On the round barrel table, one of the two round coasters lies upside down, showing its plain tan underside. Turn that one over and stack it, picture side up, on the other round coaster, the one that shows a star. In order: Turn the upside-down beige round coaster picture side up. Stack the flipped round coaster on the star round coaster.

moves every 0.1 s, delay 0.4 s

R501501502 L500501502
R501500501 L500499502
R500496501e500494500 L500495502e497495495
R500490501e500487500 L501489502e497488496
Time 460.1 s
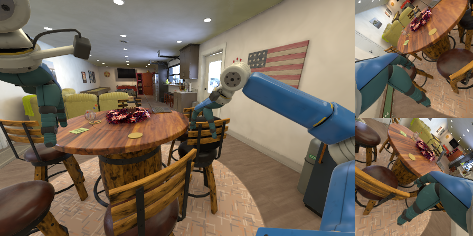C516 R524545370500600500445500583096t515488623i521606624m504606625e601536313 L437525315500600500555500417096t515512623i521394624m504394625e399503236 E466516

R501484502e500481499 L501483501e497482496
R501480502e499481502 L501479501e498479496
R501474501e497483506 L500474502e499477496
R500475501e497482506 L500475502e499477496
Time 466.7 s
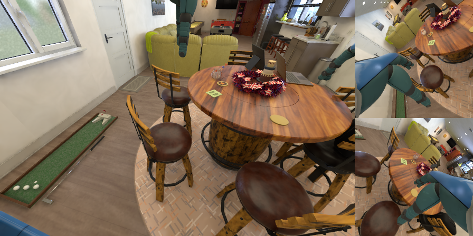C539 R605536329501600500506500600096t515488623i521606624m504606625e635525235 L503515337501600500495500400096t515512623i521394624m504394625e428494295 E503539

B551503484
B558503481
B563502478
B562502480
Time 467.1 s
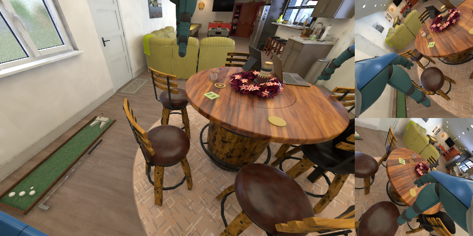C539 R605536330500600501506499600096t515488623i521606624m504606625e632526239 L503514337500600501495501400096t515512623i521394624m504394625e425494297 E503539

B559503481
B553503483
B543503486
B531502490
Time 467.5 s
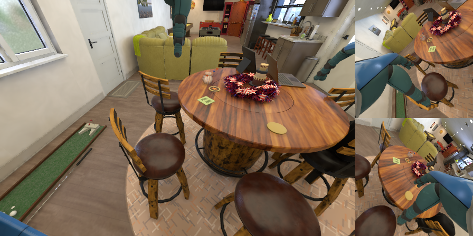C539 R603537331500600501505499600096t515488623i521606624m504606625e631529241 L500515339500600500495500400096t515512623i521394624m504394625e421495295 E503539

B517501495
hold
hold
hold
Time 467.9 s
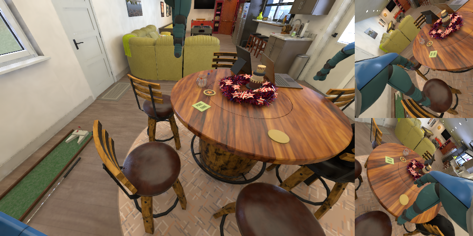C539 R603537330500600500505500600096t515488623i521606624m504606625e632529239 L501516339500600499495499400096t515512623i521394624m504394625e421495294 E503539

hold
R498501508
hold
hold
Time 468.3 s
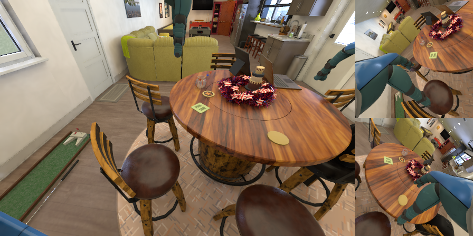C539 R603537330500600501506499600096t515488623i521606624m504606625e631529243 L501515338500600500495500400096t515512623i521394624m504394625e421495299 E503539

hold
hold
R498500503 L499501501i500499500
Lt500505498i500493497m500497498
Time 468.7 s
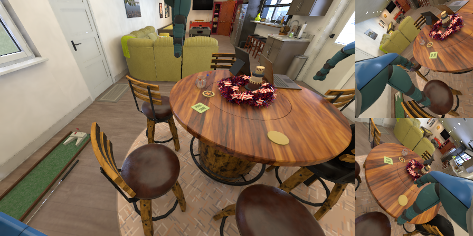C539 R603537331500600500505500600096t515488623i521606624m504606625e632529243 L500516339500600500495500400096t515512623i521394624m504394625e421495298 E503539

Lt500513494i500486493m500489494
Lt500520488i500479486m500485490
R498499503 Lt500519486i500480485m500480486
Lt498512490m500486489
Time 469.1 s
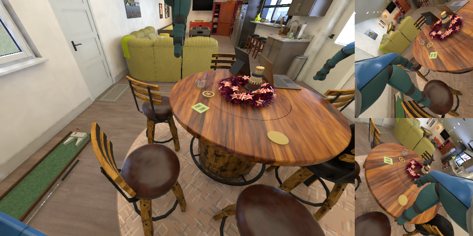C539 R603537331500600501506499600096t515488623i521606624m504606625e632529243 L500516339500600500495500400096t515512623i521394624m504394625e421495299 E503539

Lt500506493i500494493m500491492
hold
hold
Lm500499500
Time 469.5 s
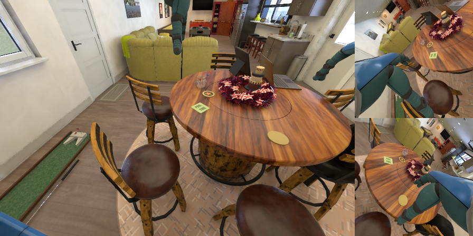C539 R603537331500600500505500600096t515488623i521606624m504606625e632529243 L500516339500600500495500400096t515533611i521374611m504376613e421495299 E503539

R500503506499501500500
R502508509499502501500
R505516514499504502500e498492488
R508523518498507502500e498491490
R510529521498508502500e498493493
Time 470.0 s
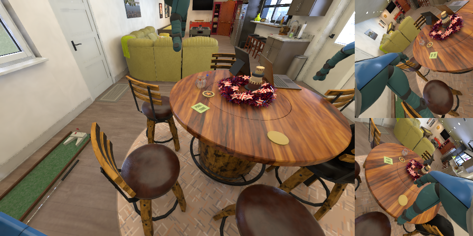C539 R603537331500600500506500600096t515488623i521606624m504606625e632529243 L500516339500600500495500400096t515536606i521370607m504370608e421495299 E503539

R510535522498508502500e499495495
R511540522497509501500e500498496
R511543520497509501500e499496498
R511543518498509500500e499496497
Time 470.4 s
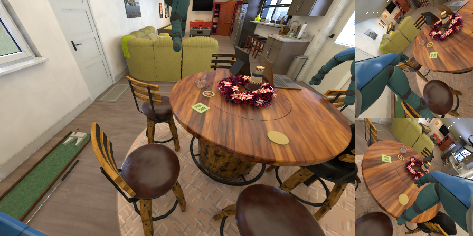C539 R605543335498600498511502599096t515488623i521606624m504606625e632530245 L500516339500600500495500400096t516536606i521370607m504369608e421495299 E503539

R510543515498508500500e500499498
R508540513498506499500e500499499 L498501501
R507536510498505499500e500498497
R506529507498504499500e499495497
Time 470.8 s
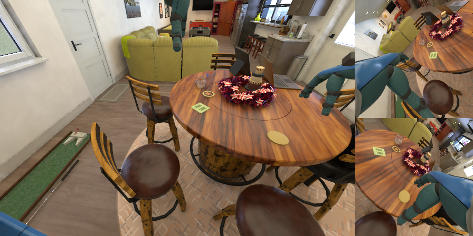C539 R610559343495600495524506597096t515488623i521606624m504606625e632532248 L500516339500600500495500400096t516536606i521370607m504369608e421495299 E503539

R504522505498503499500
R501513504
R500506502
hold
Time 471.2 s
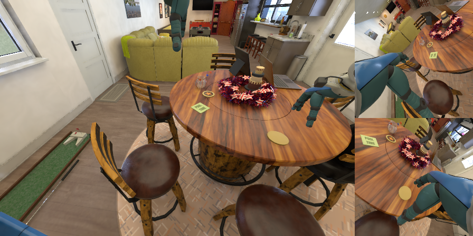C539 R614575348495600492533509594096t515488623i521606624m504606625e632533251 L500516339500600500495500400096t516536606i521370607m504369608e421495299 E503539

R499501501
hold
hold
hold
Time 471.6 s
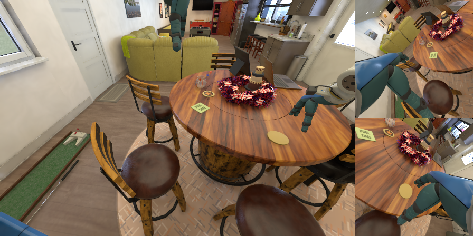C539 R616581348495599490536511593096t515488623i521606624m504606625e632533252 L500516339500600500495500400096t516536606i521370607m504369608e421495298 E503539

R499501503
R498502503
R498502503
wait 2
R502508506500502500500t500502501i500498501m500498500
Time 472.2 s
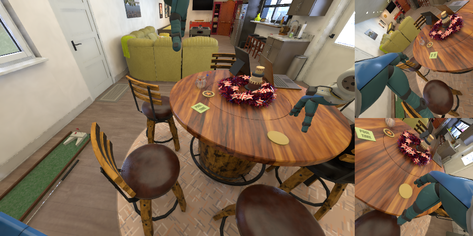C539 R616582349495599491536510593096t515488623i521606624m504606625e632533252 L500516339500600500495500400096t516536606i521370607m504369608e421495299 E503539

R506515511499504500500t500510501i500490501m500493500
R511524517498505500500t500508502i500495501m500497500
R513530522498506500500t500505500i500496500m500496500
R514534524498506501500t500504500i500496500m500495500
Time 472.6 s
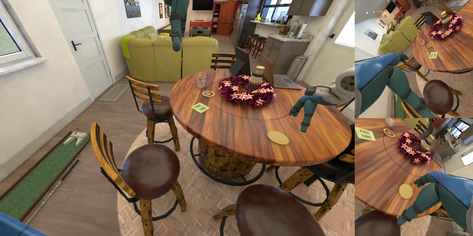C539 R615582349495599491536510593096t515488623i521606624m504606625e632533253 L500516339500600500495500400096t516536606i521370607m504369608e421495299 E503539

R515536523498506500500
R514536521499505500500i500497500m500495500
R512534519500504500500t500508501i500495501e498510509
R509532515t500519501i500489501m500494500e498507508
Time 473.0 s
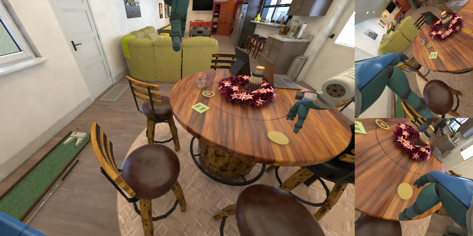C539 R620592356494599488543513589088t515496625i521598625m504601625e631538259 L500516339500600500495500400096t516536606i521370607m504369608e421495299 E503539

R507529514t500499500i500501500m500499500
R506525511
R505520508
R502512505t500495499
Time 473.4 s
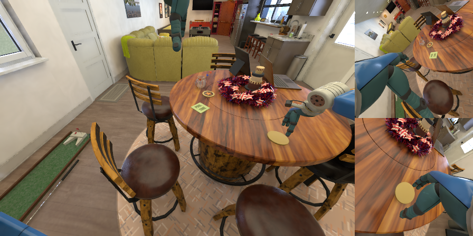C539 R626607364492599487549515586076t515502625i521592626m504595625e629545268 L500516339500600500495500400096t516536606i521370607m504369608e421495298 E503539

R500505503
hold
hold
R500501502
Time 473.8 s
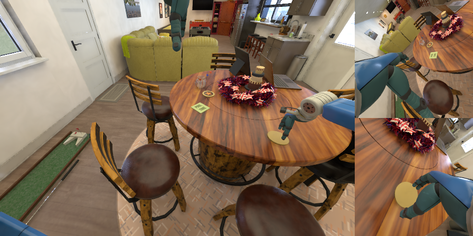C539 R629616367492599487549515586079t515500625i521594626m504594625e628549272 L500516339500600500495500400096t516536606i521370607m504369608e421495298 E503539

R504504508499501500500
R507508514
R511510519
R512512521
R510513518
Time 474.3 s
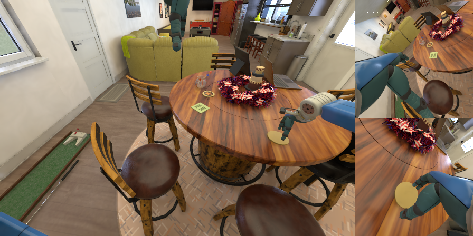C539 R629616368493599487549515586080t515499624i521594626m504594625e627550273 L500516339500600500495500400096t516536606i521370607m504369608e421495299 E503539

R506514512
R503512506
R500510502
R498507497
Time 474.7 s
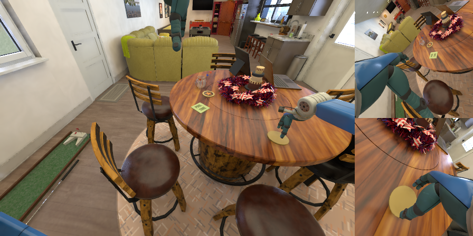C539 R633620374492599486549516586080t515499624i521594626m504595625e624554279 L500516339500600500495500400096t516536606i521370607m504369608e421495298 E503539

R495505493
R492503488
R489502484
R486502478
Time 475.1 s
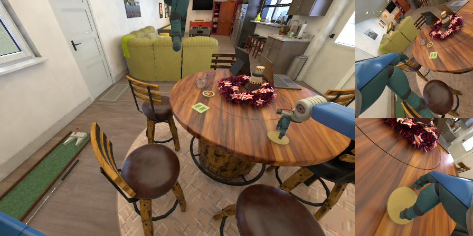C539 R634625376492599487549515586080t515499624i521594626m504595625e622557282 L500516339500600500495500400096t516536606i521370607m504369608e421495298 E503539

R484502474
R482503471
R481502471
R482501471
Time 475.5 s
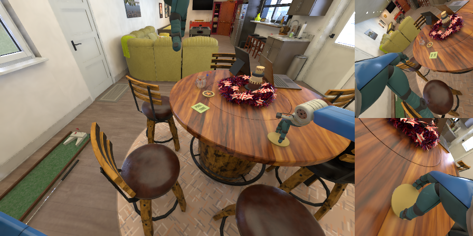C539 R632625371493599487549515586080t515499624i521595626m504595625e625556277 L500516339500600500495500400096t516536606i521370607m504369608e421495298 E503539

R483501472
R485501476
R487501481
R490502486
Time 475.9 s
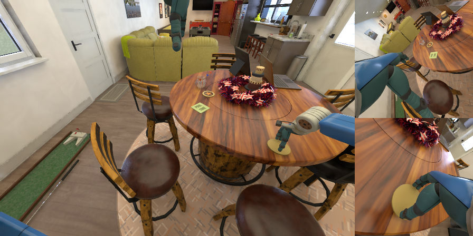C539 R624626357493599487549515586080t515499624i521595626m504595625e630551267 L500516339500600500495500400096t516536606i521370607m504369608e421495299 E503539

R493502491
R496502496
hold
hold
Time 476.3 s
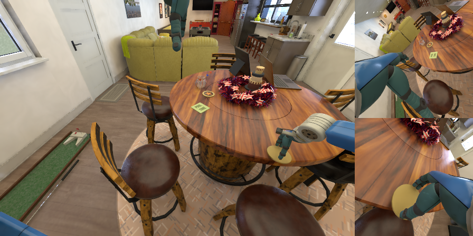C539 R618625348493599487549515586080t515499624i521595626m504595625e632547260 L500516339500600500495500400096t516536606i521370607m504369608e421495299 E503539

hold
R499496502503501497500
R499491501507502494500t500502500i500501500m500499500
R498493495511502492500t500506501i500498500m500498500
R497498487513502490500t500510501i500495501m500497500
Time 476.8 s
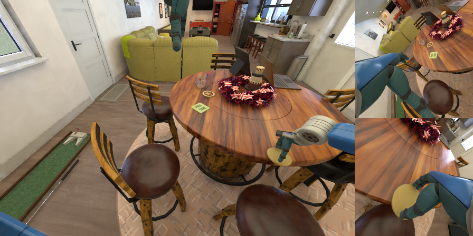C539 R617626345493599487549515586080t515499624i521595626m504595625e633546258 L500516339500600500495500400096t516536606i521370607m504369608e421495299 E503539

R494502482515503489500t500503500i500497500m500496500 L499501501
R493504480515503489500t500501499i500497499m500495500
R493506482515503489500t500500499i500499499m500495500
R494506486515503489500t500503500i500497500m500495500
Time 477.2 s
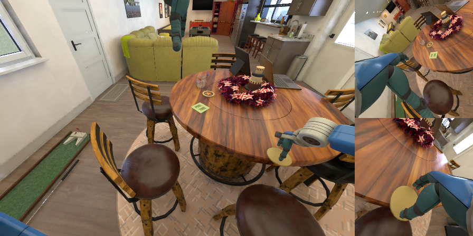C539 R617623344500600496552504585078t515501625i521595626m504594625e633545255 L500516339500600500495500400096t516536606i521370607m504369608e421495298 E503539

R495507492515503489500t500504500i500495500m500495500
R495508496515503489500t500505500i500495500m500495500
R497508499516503488500t500504500i500496500m500495500
R498508501516503488500t500504500i500495500m500495500
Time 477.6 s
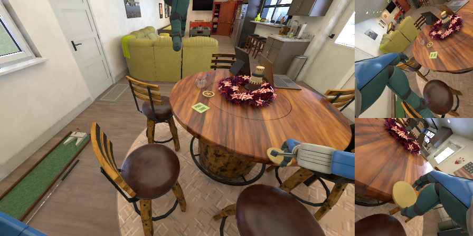C539 R615624337516597518554477581068t515506624i521590625m504589625e634544249 L500515339500600500495500400096t516536606i521370607m504369608e421495299 E503539

R499508501515503489500t500504500i500495500m500495500
R499508501515503489500t500504500i500495500m500495500
R500509502515503488500t500504500i500495500m500495500
R499509502515503489500t500504500i500495500m500495500e495527507
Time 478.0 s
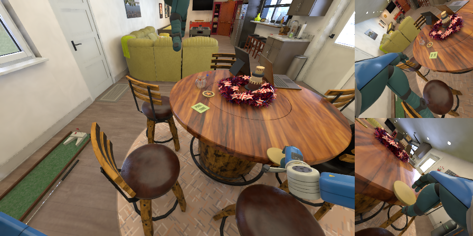C539 R614626334530589535552454572059t515510624i521585625m504583625e635553250 L500516339500600500495500400096t516536606i521370607m504369608e421495299 E503539

R499506502514502490500t500504500i500495500m500495500
R498503502511502491500t500504500i500495500m500495500
R499503501506502494500t500504500i500495500m500495500
Rt500504500i500495500m500495500
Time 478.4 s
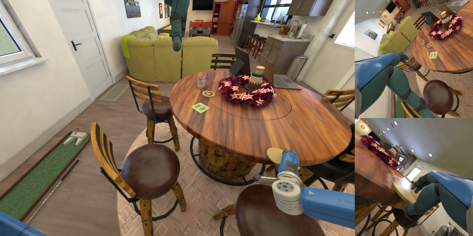C539 R615628335547570554544429555048t515515624i521579625m504577625e633566254 L500516339500600500495500400096t516536606i521370607m504369608e421495299 E503539

R500502501t500504500i500495500m500495500
R500502502t500504500i500495500m500495500
Rt500504500i500495500m500495500
R500502502t500505500i500495500m500495500
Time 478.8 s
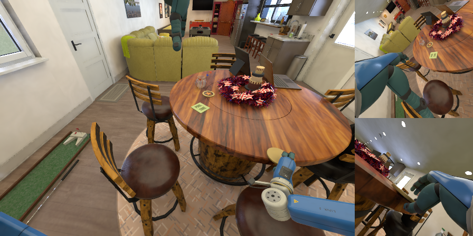C539 R615629335556555562536416541037t515519624i521573625m504571625e631575257 L500516339500600500495500400096t516536606i521370607m504369608e421495299 E503539

Rt500505500i500495500m500495500
Rt500505500i500495500m500495500
Rt500505500i500494500m500495500
Rt500505500i500494500m500495500
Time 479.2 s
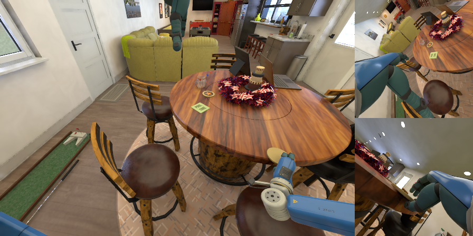C539 R615629336557554562536416541027t515524624i521567625m504564625e631575257 L500515339500600500495500400096t516536606i521370607m504369608e421495299 E503539

Rt500505500i500494500m500495500
Rt499500500i500494500m500499500
Rt500503499i500498499m500498499
Rt500510497i500495498m500496498
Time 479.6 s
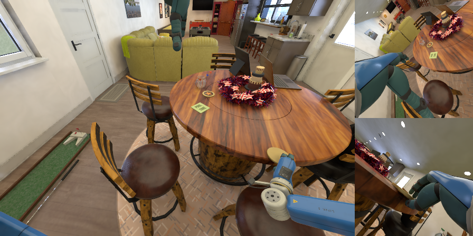C539 R615629336557554562536416541015t516529625i521561626m504558625e631575257 L500515339500600500495500400096t516536606i521370607m504369608e421495299 E503539

Rt501517495i500493496m500495497
Rt501518495i499490496m500494497
Rt501515495m500493497
Rt501513496i499489496
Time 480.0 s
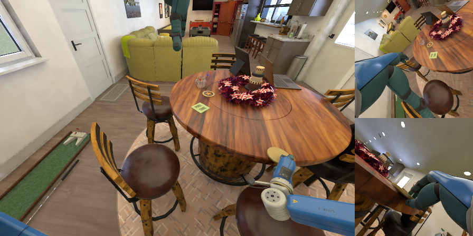C539 R615629336557554562536416541012t515529625i521556626m504557626e631575257 L500515339500600500495500400096t516536606i521370607m504369608e422495299 E503539

R499502502m500492496 Lt500496504i500506505m500506505
R499495502499500502500 L498504503t500488510i500512510m500512510
R499485502499500503500 L496506504500499500500m500512509
R499475502499500504500 L495508505t500490507i500511509m500513509
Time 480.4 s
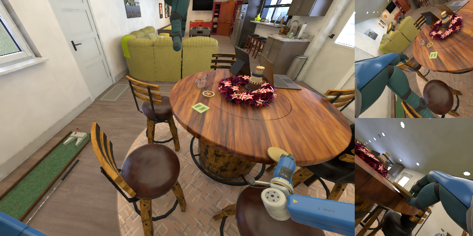C539 R615629336557554562536416540007t515535624i521557625m504557626e631575257 L500515339500600500495500400096t516536606i521370607m504369608e422495299 E503539

R497468502499500505500 L494509505501499500500t500494504i500506504m500506504
R491466505498501508500 L492510506t500496503i500506504m500505504
R486469508497501512500e503471499 L491511507501499500500t500496502i500505502m500503502
R482474511496501515500 L491513508501498500500t500496502
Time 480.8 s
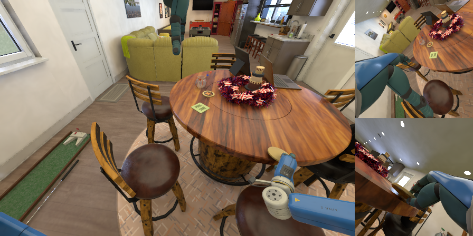C539 R615626336556555562537417541005t515535624i521555625m503555625e632573256 L500516339500600500495500400096t515527614i521380615m504379617e421496299 E503539

R480478513496502516500 L490515509t500499500i500505502m500504501
R478482513496502517500 L490516509501499500500t500494501i500509503m500506501
R477484513496502517500 L489517509501498500500t500501500i500499500m500501500
R477484513496502518500 L489518508501498500500t500496501i500499499m500500501
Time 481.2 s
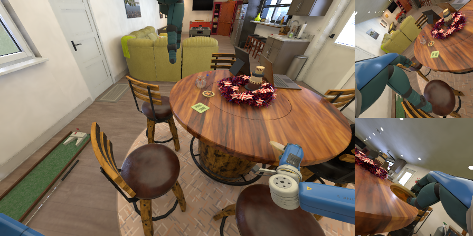C539 R612613337549563560547423542004t515536623i521555625m503555625e633563255 L497520341500600502497502400096t515520619i521387620m504387622e418498299 E503539

R476484514496502519500 L489517509501498500500t500490503i500502501m500502501
R476485514496502519500 L488517509501498500500t500501500i500498499m500498499
R477486514496501519500 L488518510502498500500m500498499
R477486514496501518500 L489518510i500496499
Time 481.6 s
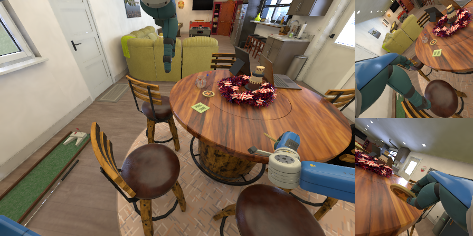C539 R603604342534577555566439545004t515536623i521555625m503555625e633558258 L494526344500600503499503400096t515516620i521394623m504392623e415500300 E503539

R478485513496502518500e497490508 L489518509501498500500e489502495
R478485513495502519500i499489496 L489518509501498500500
R478485513496502519500 L488518509502498500500
R479485513496502519500 L489517509501498500500
